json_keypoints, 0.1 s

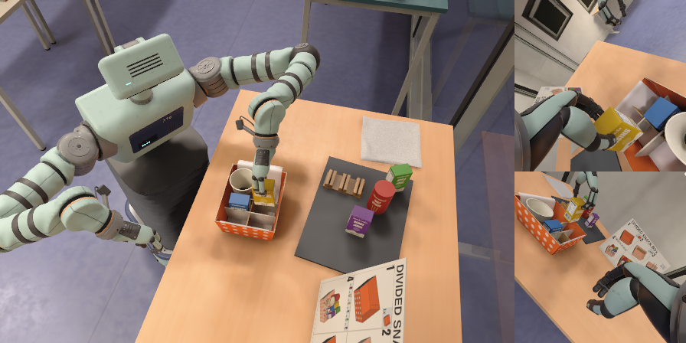R 499 -221 193, 0 0 -100, 76 64 0, 14, tips 13 26 104, 17 53 105, 4 53 105. L 539 102 188, 8 6 -99, -64 77 0, 32, tips 12 -17 104, 17 -61 105, 3 -61 105. Base. Camera 957 -244 1023, -45 35 -82, 64 77 -2
{"right": {"points": [499.7, -220.9, 312.5, 486.3, -231.9, 192.6, 512.5, -209.9, 192.5], "thumb": [13.0, 25.8, 104.1], "index": [17.3, 52.7, 105.4], "middle": [3.8, 52.6, 105.0]}, "left": {"points": [529.3, 94.2, 306.9, 522.7, 121.8, 187.4, 555.6, 82.1, 187.6], "thumb": [12.0, -16.7, 104.1], "index": [17.2, -60.5, 105.2], "middle": [3.3, -61.1, 104.9]}, "base": [0.0, 0.0, 0.000]}

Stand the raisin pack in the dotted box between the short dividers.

{"right": {"points": [499.4, -221.0, 312.6, 486.0, -232.0, 192.6, 512.1, -210.0, 192.6], "thumb": [13.0, 25.1, 104.1], "middle": [3.8, 52.5, 104.9]}, "left": {"points": [523.4, 90.8, 304.4, 522.0, 112.9, 185.0, 544.7, 83.6, 185.1], "thumb": [12.2, -26.7, 102.2], "index": [17.8, -54.4, 103.8], "middle": [3.5, -58.0, 104.4]}, "base": [0.2, 0.0, 0.000]}
